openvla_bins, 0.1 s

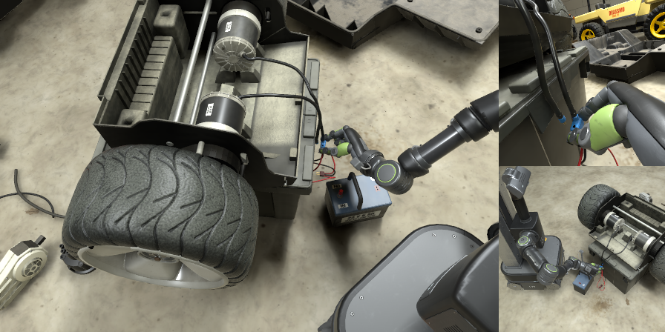R 199 -59 1025, -73 11 67, 20 -91 37, 8, tips 16 32 114, 21 62 112, 7 51 61, -12 48 55, -26 45 51. Camera 1119, -10 -47 -88

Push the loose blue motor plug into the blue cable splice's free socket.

128 128 128 128 128 128 0 128 128 128 128 128 128 128 128 128 128 128 128 128 128 128
